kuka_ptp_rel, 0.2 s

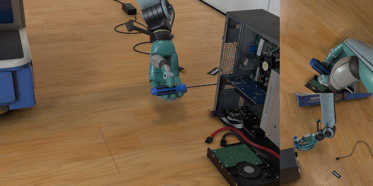R joints -93 108 21 19 -58 60 -44, 429 619 89, 99 -5 -10, -10 -8 -99, 18, tips 19 39 148, 26 75 150, 5 73 149, -15 71 145, -33 70 130. Camera 1283 236 573, -83 29 -47, 32 95 3

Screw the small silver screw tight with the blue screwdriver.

PTP_REL {A1 1.51, A2 -5.50, A3 3.84, A4 3.68, A5 1.99, A6 -5.89, A7 -1.50}
GRIP(2.9)
SET_thumb({thumb_x -2.1, thumb_y -0.9, thumb_z 0.0})
